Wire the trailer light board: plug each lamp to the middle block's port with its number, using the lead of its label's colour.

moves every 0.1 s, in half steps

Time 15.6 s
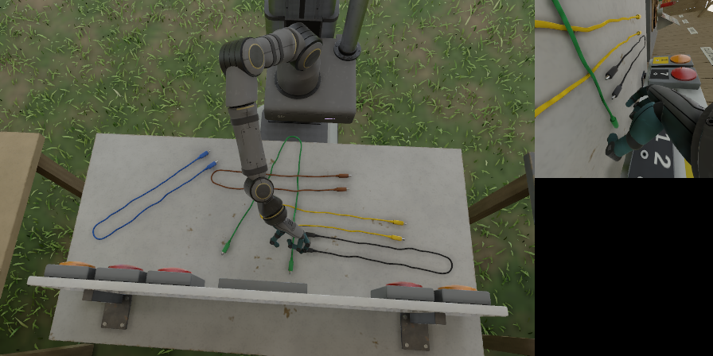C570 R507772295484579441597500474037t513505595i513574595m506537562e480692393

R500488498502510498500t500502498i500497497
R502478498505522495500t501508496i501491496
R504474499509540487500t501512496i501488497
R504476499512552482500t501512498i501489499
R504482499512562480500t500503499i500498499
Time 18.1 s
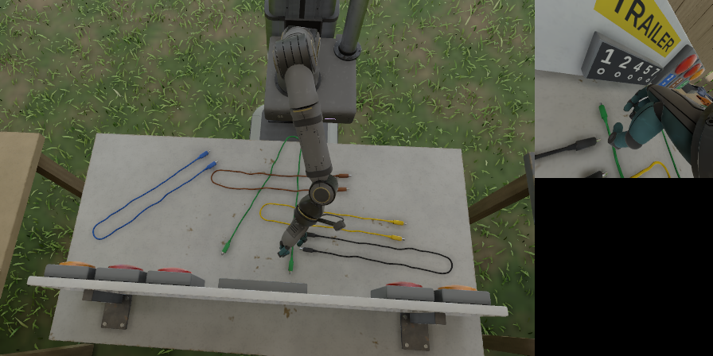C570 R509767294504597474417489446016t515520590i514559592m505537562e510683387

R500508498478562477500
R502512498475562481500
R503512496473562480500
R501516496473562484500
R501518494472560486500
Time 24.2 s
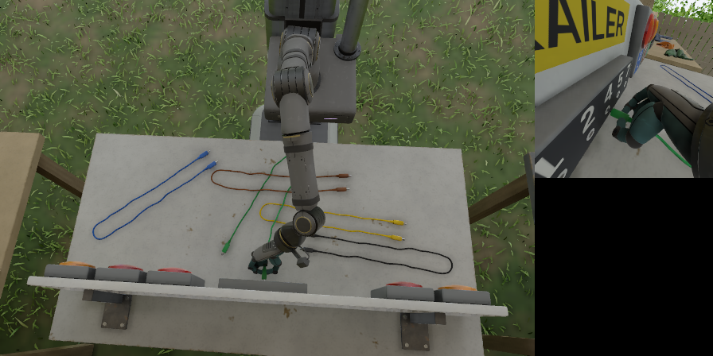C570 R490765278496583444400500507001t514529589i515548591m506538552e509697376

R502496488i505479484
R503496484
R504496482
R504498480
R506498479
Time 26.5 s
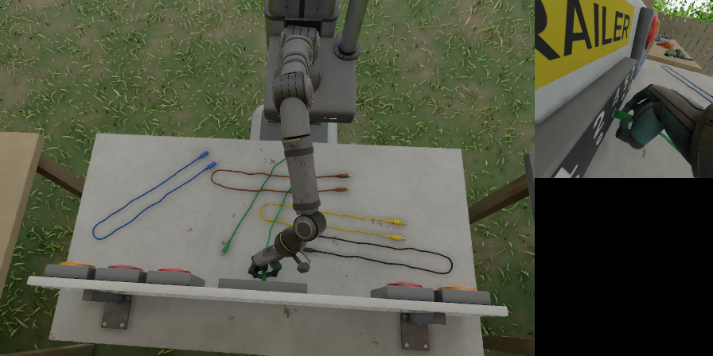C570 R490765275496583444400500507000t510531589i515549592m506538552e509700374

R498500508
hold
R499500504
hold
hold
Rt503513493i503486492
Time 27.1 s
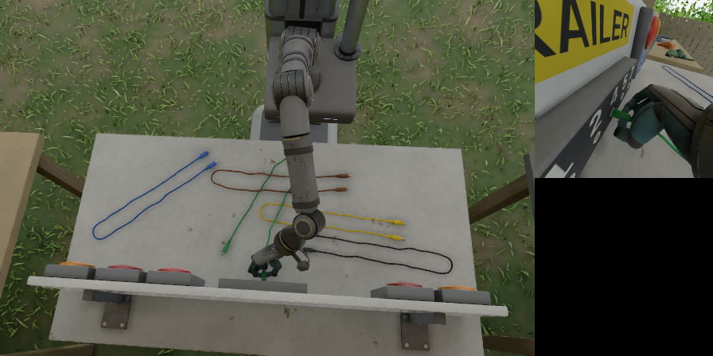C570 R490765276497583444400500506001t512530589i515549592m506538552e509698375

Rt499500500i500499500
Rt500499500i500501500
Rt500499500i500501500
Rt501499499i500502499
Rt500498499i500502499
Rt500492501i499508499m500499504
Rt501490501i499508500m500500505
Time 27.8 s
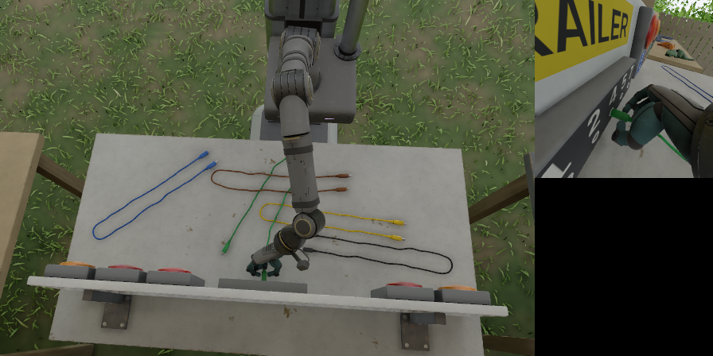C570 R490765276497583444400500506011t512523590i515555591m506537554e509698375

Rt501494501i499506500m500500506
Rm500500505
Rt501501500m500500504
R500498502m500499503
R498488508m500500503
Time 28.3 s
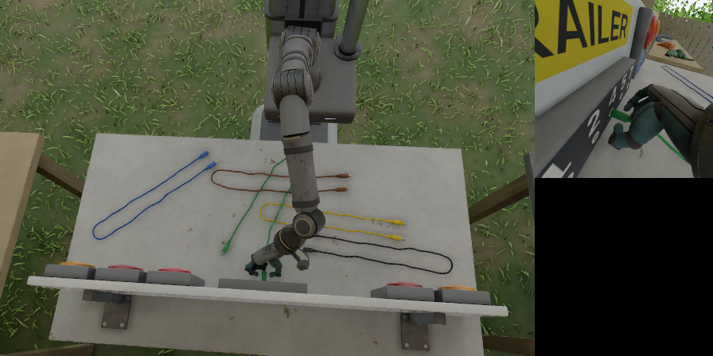C570 R490765276497583444400500506016t514520590i514559591m506537560e509698375

R496470522500502500500m499500503
R487446542496508497500
R475430564491518496500
R459434581489528494500m500500499
R441456592493536494500
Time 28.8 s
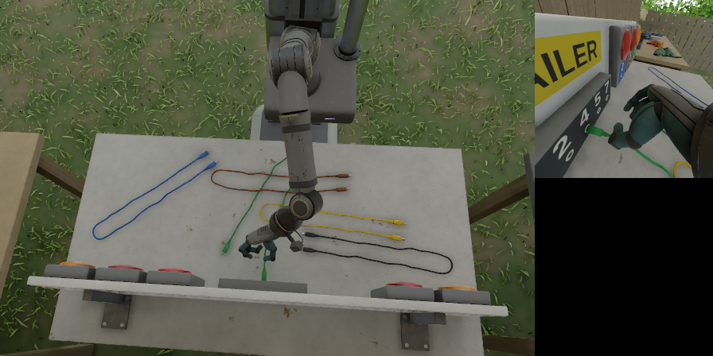C570 R485753287492580440402503517016t514520590i514559592m505537563e508687383

R429494590499538496500
R423532580506538499500
R426568565512534500500
R431592547516530501500
R447596530514524501500
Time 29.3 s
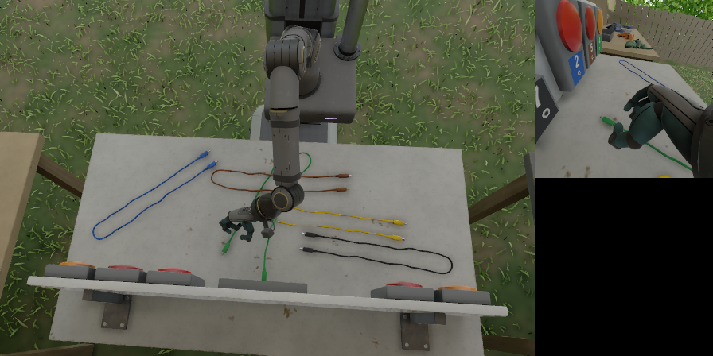C570 R469764303479583449409502542016t514520590i514559591m505537562e505685386

R462582515510516502500
R479556504506508501500
R490528500
hold
hold
R500500500
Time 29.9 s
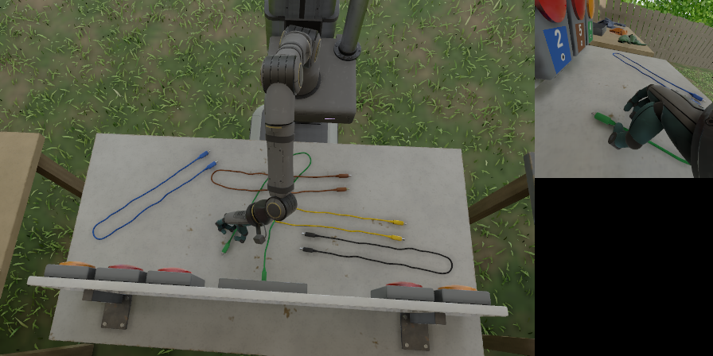C570 R466773304475585453411500546016t514520590i514559591m505537562e503691381

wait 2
R494506489
R490514480
R484528470
R484536468500502500500
R488534477
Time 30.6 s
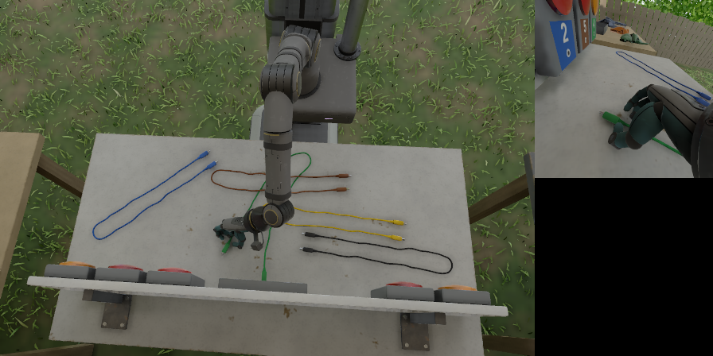C570 R463777300475585453412500547016t514520590i514559592m505537562e502697377

R493526486
R497514495
hold
Rm500500501
hold
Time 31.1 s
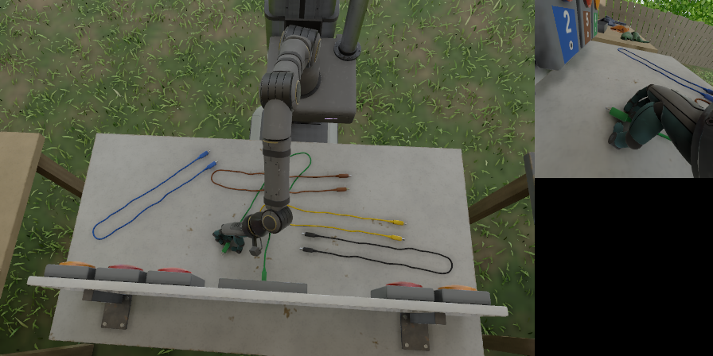C570 R463780298475585453412500547016t514520590i514559591m505537562e502700375

hold
hold
Ri500499500m501500501
Rt501505500i501495500
hold
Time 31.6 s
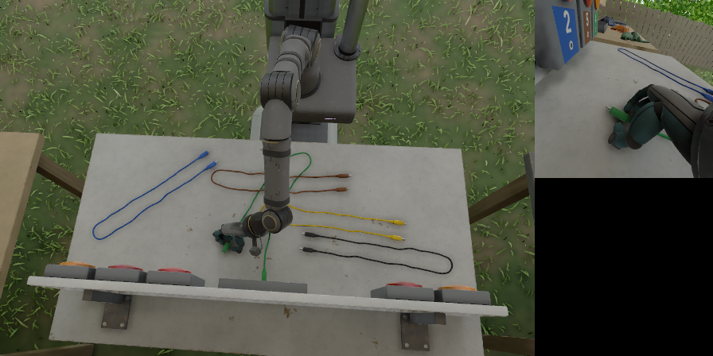C570 R463780298475585453412500547015t514520590i514559591m505536562e502700375

Ri500495500
R498500500t500502500i500495500m499500500
Ri500496500
Rt500502500i501496500
Rt500503500i501495500
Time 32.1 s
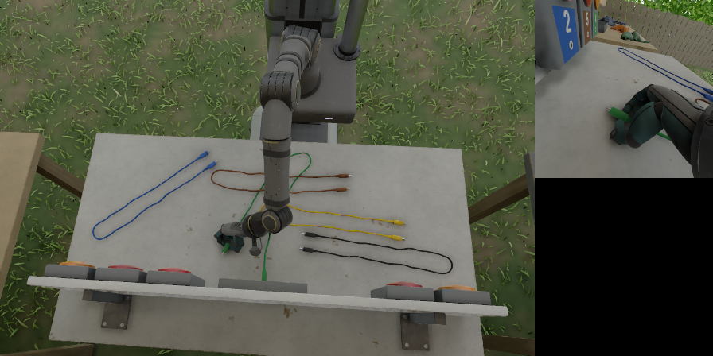C570 R463781298475585453412500547006t515525590i515551591m505536562e502700375

Rt500503500
Rt500499500i499500500
R500500500t500505498i500495497m500500499
Rt501511494i502489493m500500497
Rt502516491i503485490
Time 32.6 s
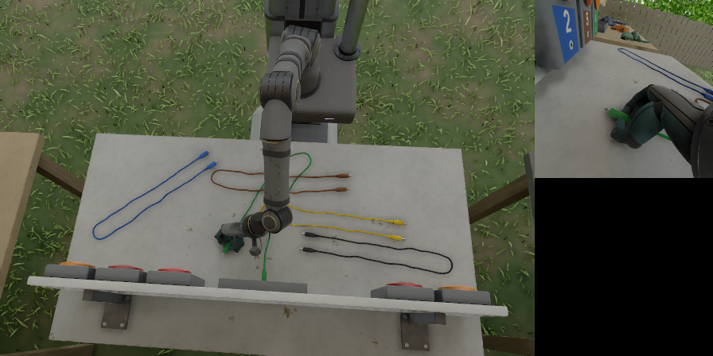C570 R463781298475585453412500547002t515527590i515548591m505536561e502700375

Rt501513493i502488493m500500497
Rt501509496i502491496m500500497
Rt500506498i500494498
Rm500500497
Rt501507497i499493496
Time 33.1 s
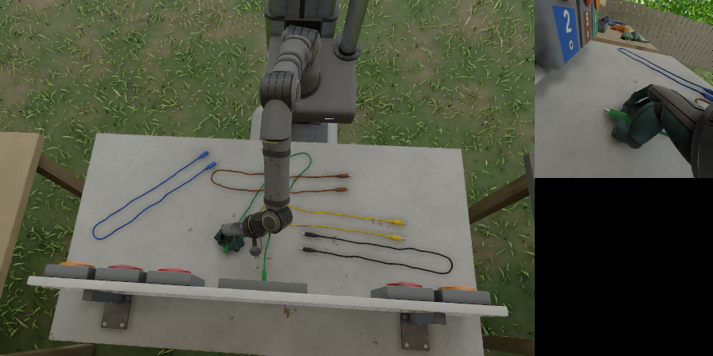C570 R463781298475585453412500547002t514528590i516548592m505536557e502700375

Rm500500498
Rm500500498
hold
R498484502500498500500
R498460502500496500500m500501499
R491426504500486502500
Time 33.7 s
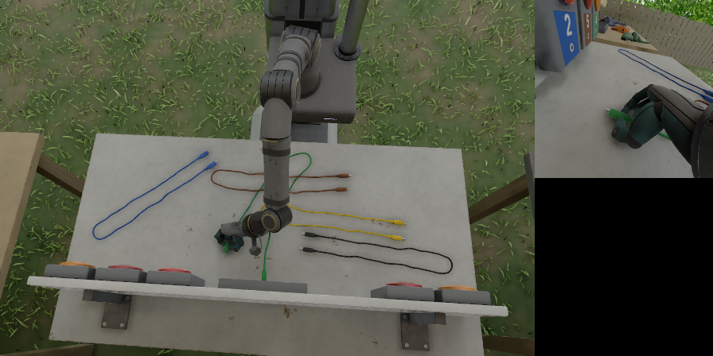C570 R463779298475585453412500547002t514528590i516548592m505536554e502698376

R484396507497474504500
R472386509497458504500
R458398508496448501500
R455428499496448499500t502508496i502491495
R460462484496458499500t502507497i502492496
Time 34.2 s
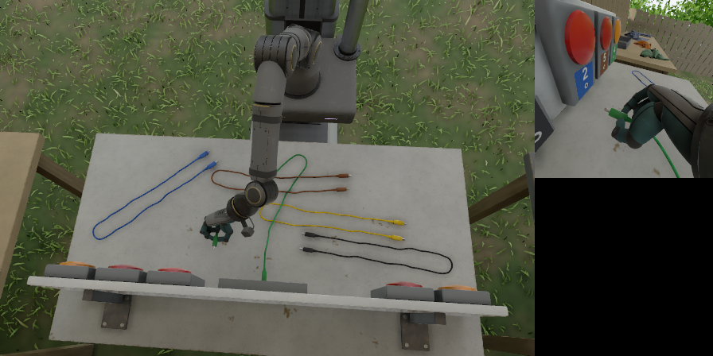C570 R457758299489583446402500519002t515528590i516548592m505537553e499683390

R476486477498472500500i500493496
R487498483i499493496
hold
hold
hold
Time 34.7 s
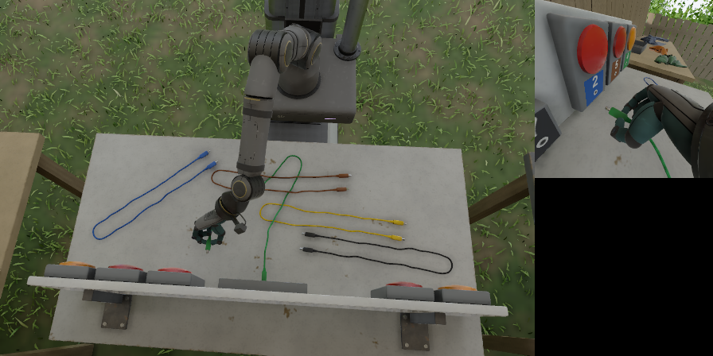C570 R454756296496583444400500507002t516528590i515548591m505537553e496683391

B500497500
B500489500
B500478500
B500465500
B500454501
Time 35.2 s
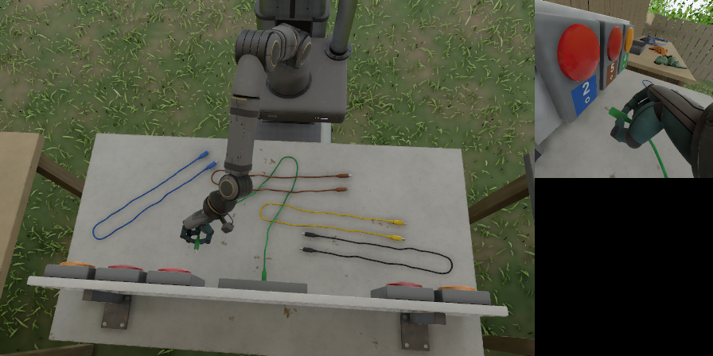C570 R444756297496583444400500507002t516528590i515548591m505537553e488683391

B500445501
B500438501
B500433501
B499431501
B499431501
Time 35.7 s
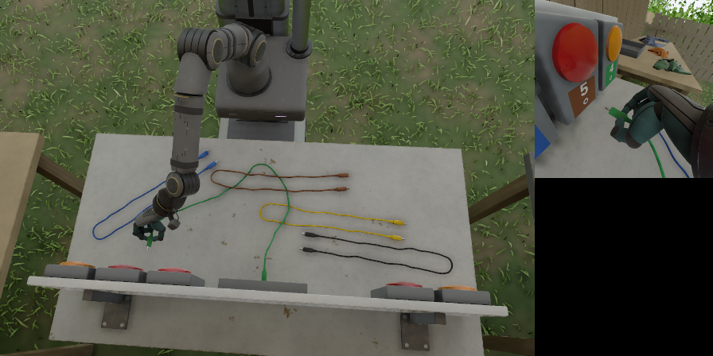C570 R412756299496583444400500507002t516528590i515548591m505537553e457683394

B500433500
B500437500
B500444501
B500453501
Rt499507497 B500463501
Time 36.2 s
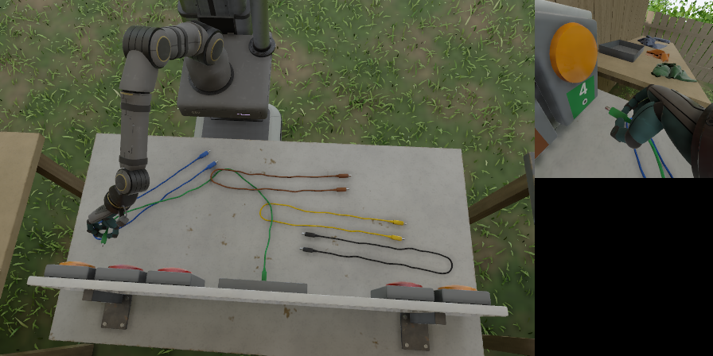C570 R383756301496583444400500506002t516528590i515548591m505537553e427683396

B500475500
B500487500
hold
hold
hold
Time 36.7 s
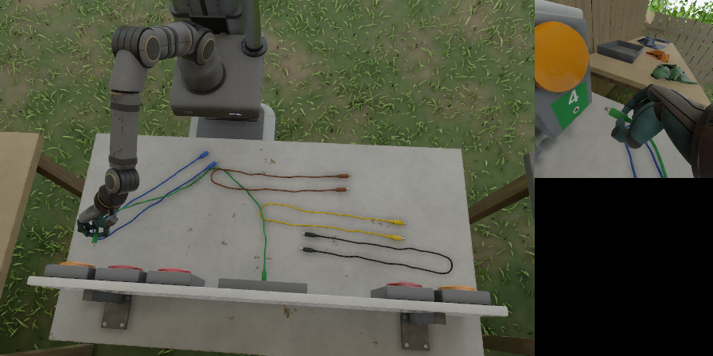C570 R378756301496583444400500506002t515528590i515548591m505537553e420683396

hold
R500512490
R502526478
R502538460
R501540447
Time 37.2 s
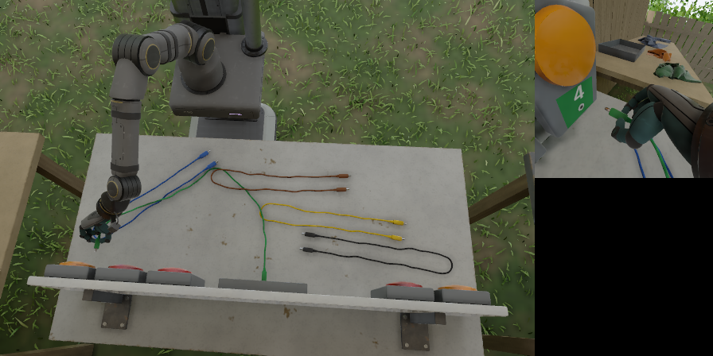C570 R378760297496583444400500507002t515528590i515548591m505537553e419686393

R500532451t501507497i502492495
R499520463t501509496i502490494
Rt501511495i502489493
R500500492t501507497i501493496
hold
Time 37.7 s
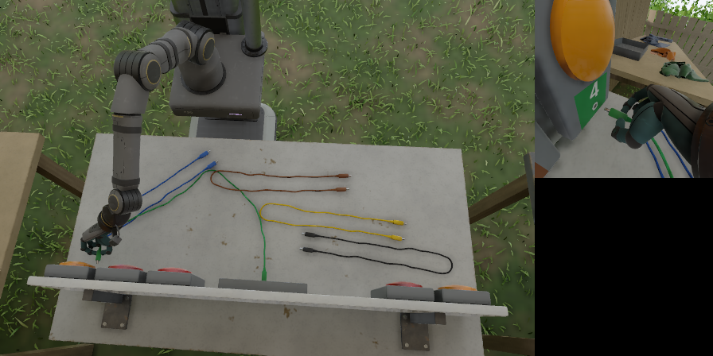C570 R378764291496583444400500507002t515528590i517547591m505537553e418693387

hold
hold
R492510490
R488518479
R487518475
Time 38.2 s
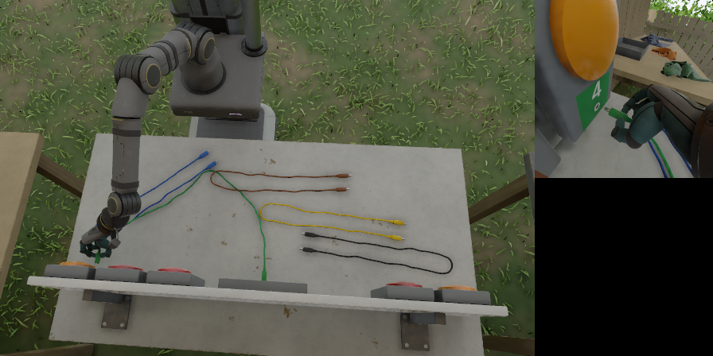C570 R377766288496583444400500507002t515528590i516548591m505537553e418695386

R494510478
R497500485
R500496488
R504494491
R506492491
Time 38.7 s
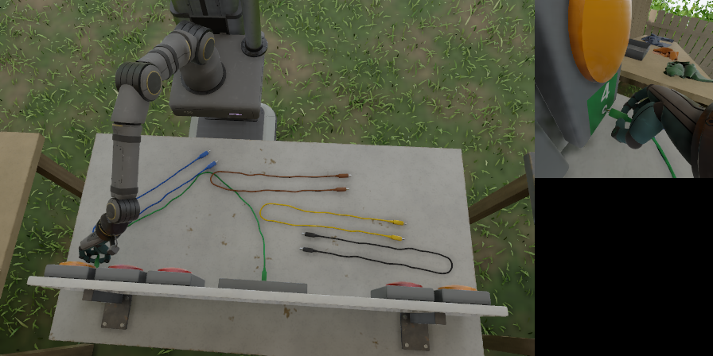C570 R377766285496583444400500507002t515528590i516548591m505537553e417699384

R506492493i501492495
Rt502509496i501491494
Rt502511495i502489493
Rt502513494i502488493
Rt503514493i503487492
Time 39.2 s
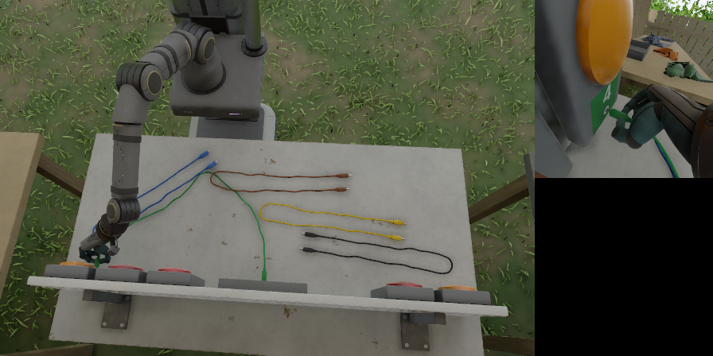C570 R377765285496583444400500507002t514528590i516547591m505537553e418699383

Rt503518490i504484489
R503498496t504522487i505481485
R503498495i505480485
R504496493t504522486i505479484
R504494489t504522486
R505494485
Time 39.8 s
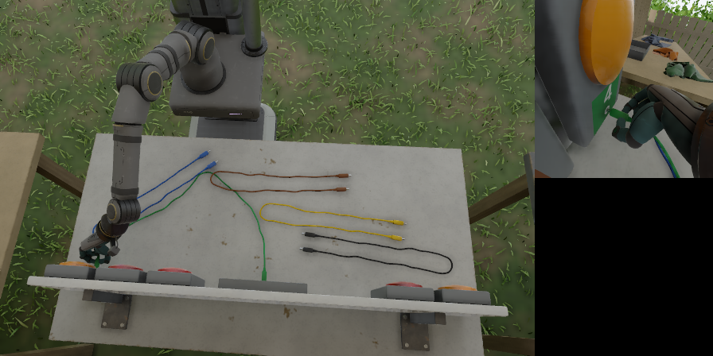C570 R378765285496583444400500507001t514529590i515548591m505537553e418700383

R506496483
R508498481
R508498479
R508498479
R508498479
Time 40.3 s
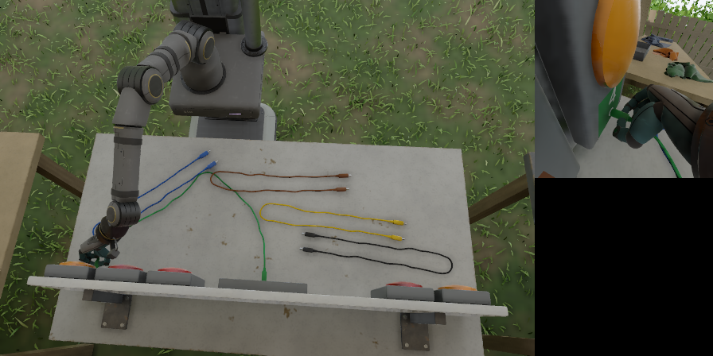C570 R378765283496583444400500507001t514529589i515548591m505537553e418702382

hold
hold
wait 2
R503498495
R500500502
R497500505
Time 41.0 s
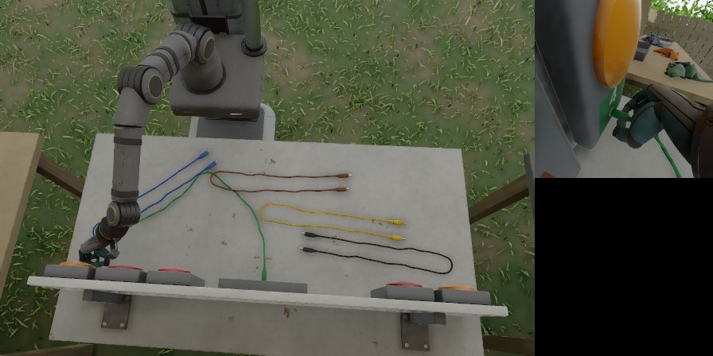C570 R378765283496583444400500507001t514529590i515548591m505537553e418701382

R496500507
hold
Rt502519488i504481487m500501499
Rt501515491i503485490
Rt501516491i503484490
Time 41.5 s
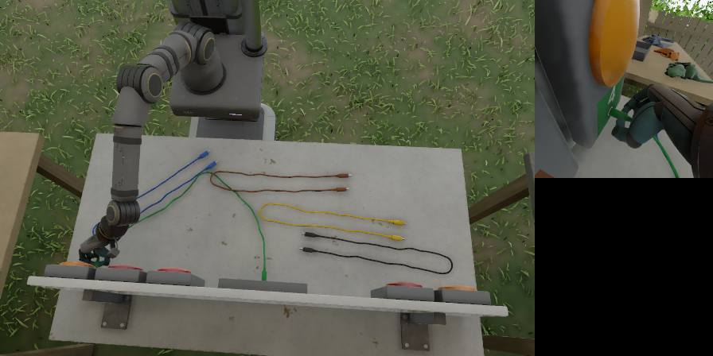C570 R378765283496583444400500506001t515529590i516548591m505538552e418700383

Rt502518489i504482488
Rt501515491i503485490
Rt500505497i501494497
Rt500499500i501500500
Rt500499500i500501500
Rt500499500i500502500
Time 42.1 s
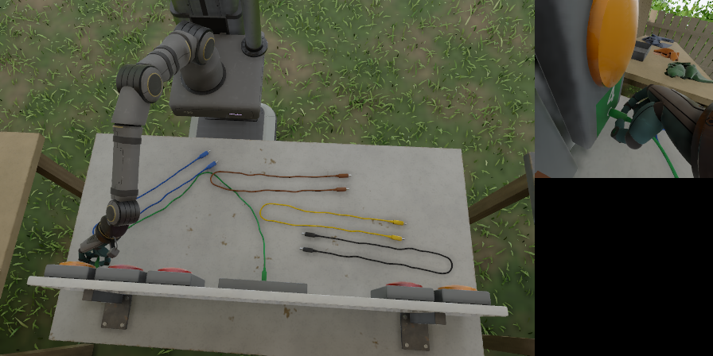C570 R378765284496583444400500506005t515526590i516549592m505538552e418700383

Rt500498499i500502499
Rt499495501i499507500m500499502
Rt499491500i499509500m500499505
Rt499494500
Rt499498500i499504500m500500505
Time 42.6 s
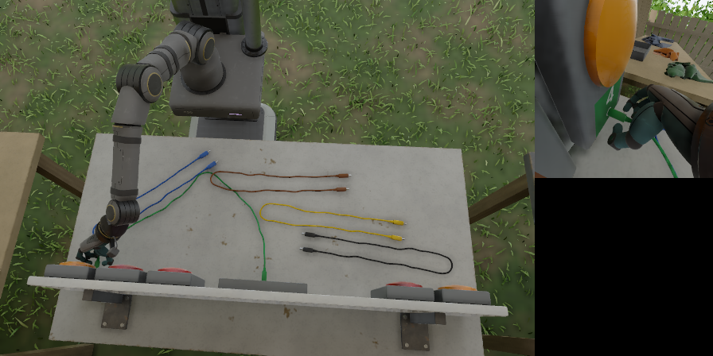C570 R377765284496583444400500506017t514518590i515558592m505537557e418700383

Rm500500505
R500498500t500501500
R500496502500498500500m500499503
R499484514500492500500m500500502
R501472527500484502500
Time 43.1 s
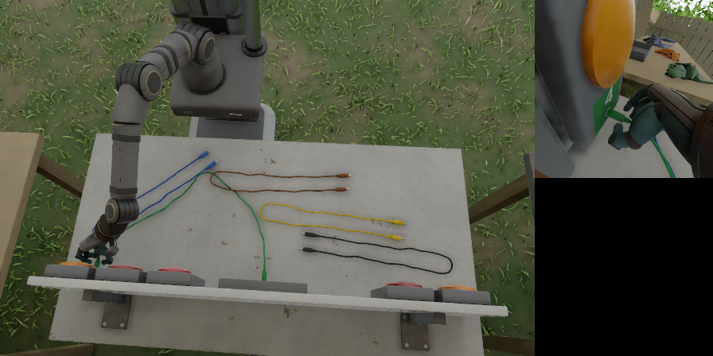C570 R377764285497583444400500504016t514520590i514559592m505537562e417699384

R500466539501466506500m500500501
R499470543502450511500
R499478545502438511500
R501482545500434510500
R501486547498434510500
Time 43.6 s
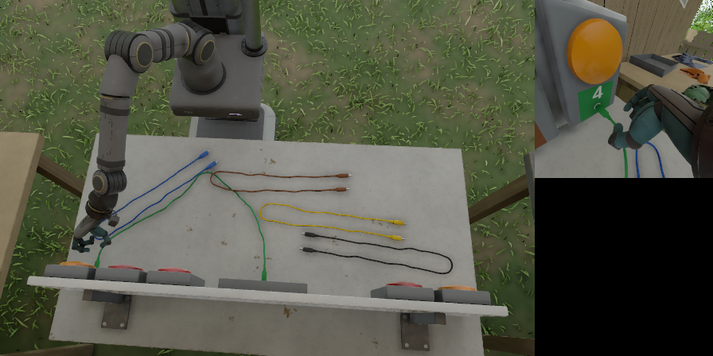C570 R378758294513583446406492466016t514520590i514559592m505537563e415686395

R501490547498434510500e473472554
R502496549498434510500e440488565
R502498551498434508500e415504575
R501496553496434507500e417512575
R501492553494432507500e436514563
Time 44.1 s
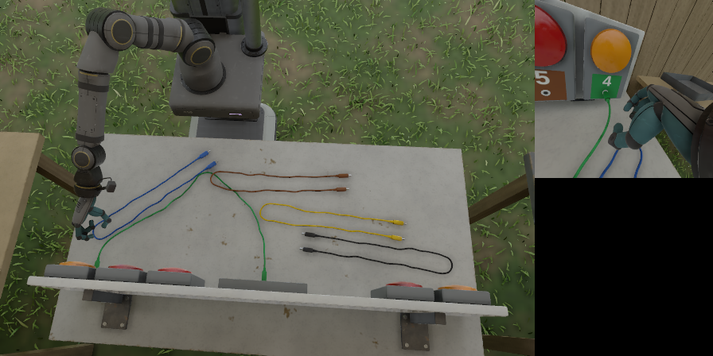C570 R379757305531584457434486426016t514520590i514559592m505537563e403683409

R501492553493432505500e454514548
R501494557493432505500e465514534
R502496562495432503500e471516525
R503498566498434502500
R504500572500434500500
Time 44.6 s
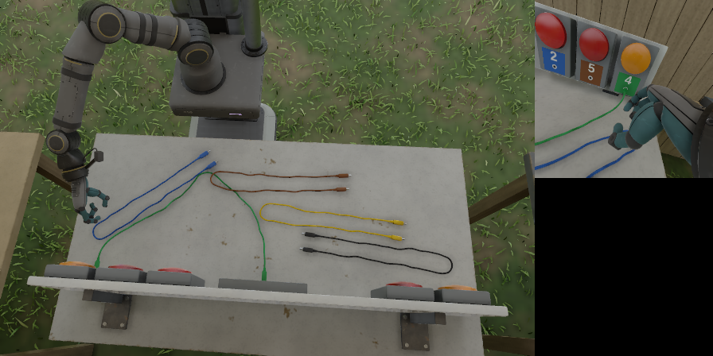C570 R381757319546584474479482404016t514520590i514559592m505537563e395686417

R505500576502434500500
R505500587504434499500
R506500593506434499500
R508502604512436500500
R508502610516438501500
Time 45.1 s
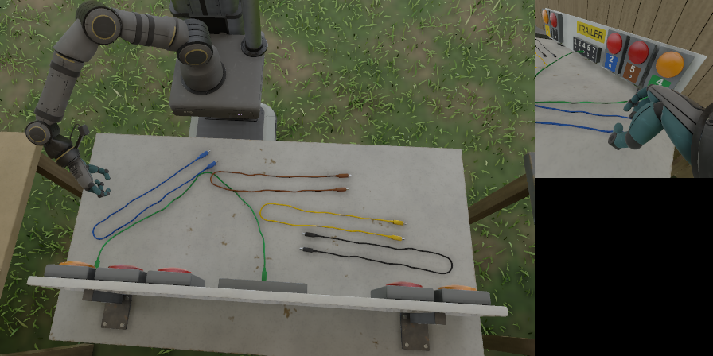C570 R382757340552585502526486405016t514520590i514559592m505537563e392689420

R511502617520440504500
R511502615519444506500
R511504596517456506500
R508506571513468505500
R505506538510482502500
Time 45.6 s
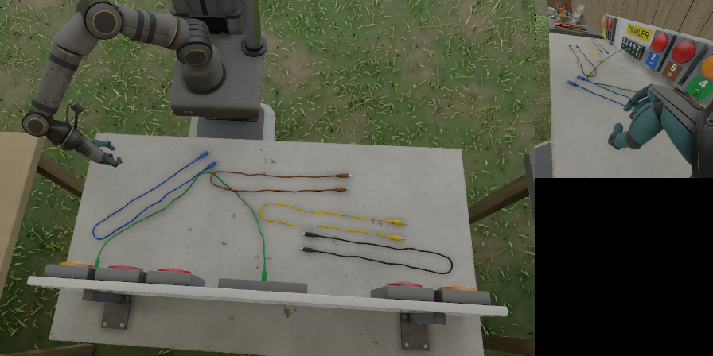C570 R384758363544585529557499418016t514520590i514559592m505537563e393687422

R503502515504490501500
hold
hold
R500500498
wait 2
R500500498
hold
R502500498
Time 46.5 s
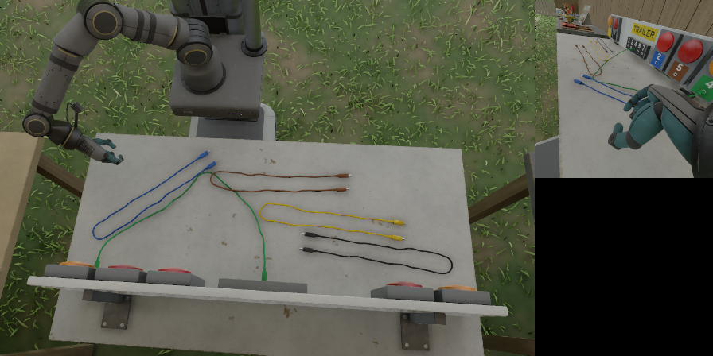C570 R384758364543585531560500420016t514520590i514559592m505537563e393687422

hold
R500500498
R500500498
hold
B500504500
B500514500
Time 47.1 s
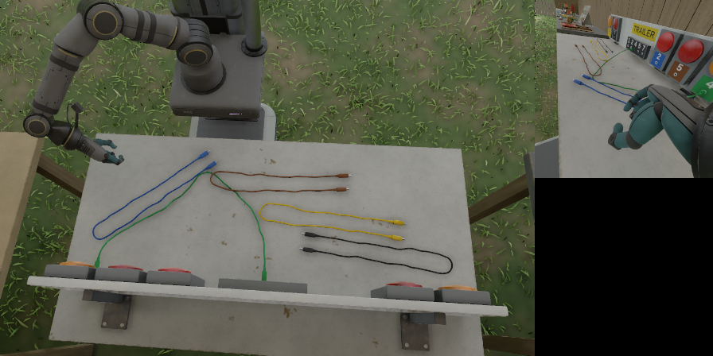C570 R385759364543585531560500420016t514520590i514559592m505537563e394687421

B500529500
B500544500
B500555500
B500561500
B500562500
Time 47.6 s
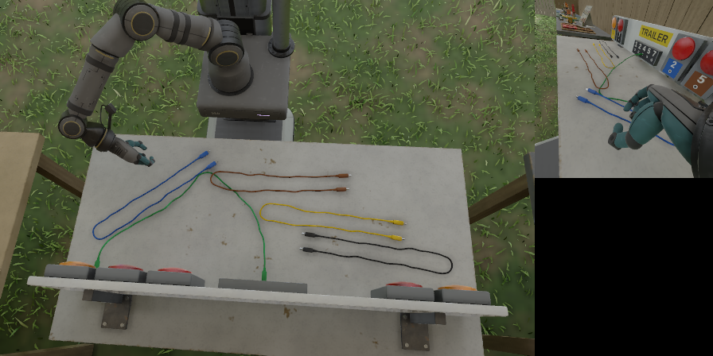C570 R410758362543585531560500420016t514520590i514559592m505537563e416687420

B500559499
B501551499
B501539500
B500523500
hold
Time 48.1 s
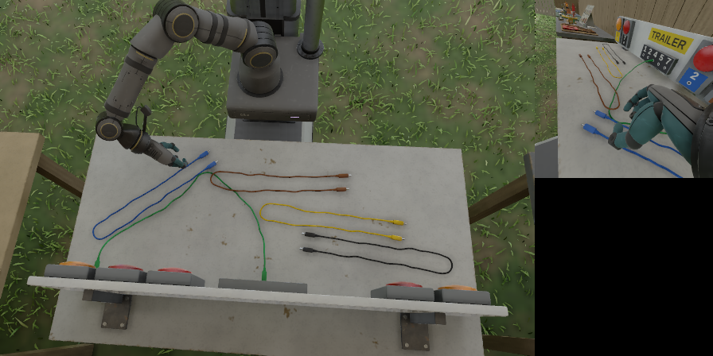C570 R431758361543585531559500420016t514520590i514559592m505537563e439687418

hold
hold
hold
hold
hold
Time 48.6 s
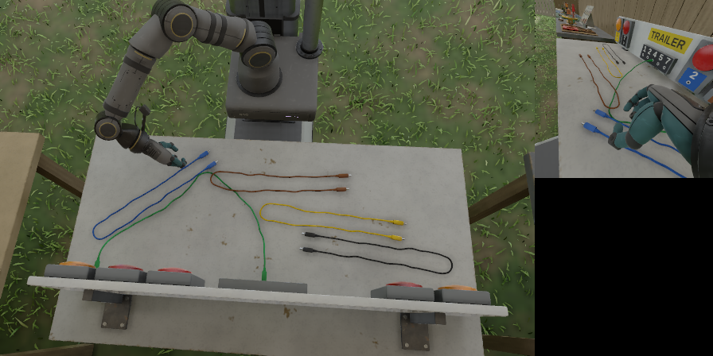C570 R430758361543585531559500420016t514520590i514559592m505537563e439687419

R514512509
R531528520
R545550531
R552568535
R547586532
